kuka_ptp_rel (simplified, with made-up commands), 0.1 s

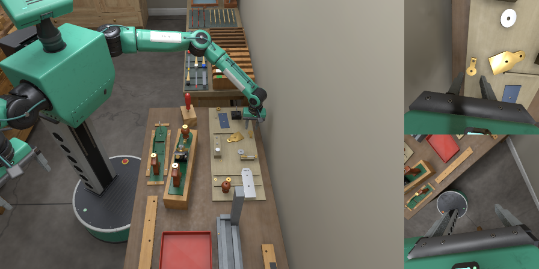R joints 14 118 9 118 126 -97 29, 376 -438 523, 0 0 -100, 0 -100 0, 110. L joints 83 37 -118 51 107 -62 -56, 725 428 57, -1 0 -100, -92 -38 1, 40. Torso joints 687. Base. Camera 931 -551 1116, -30 58 -76, 90 45 -1

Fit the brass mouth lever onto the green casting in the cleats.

L: PTP_REL {A1 -1.00, A2 -0.58, A3 0.37, A4 -1.12, A5 -0.01, A6 0.36, A7 -0.41}
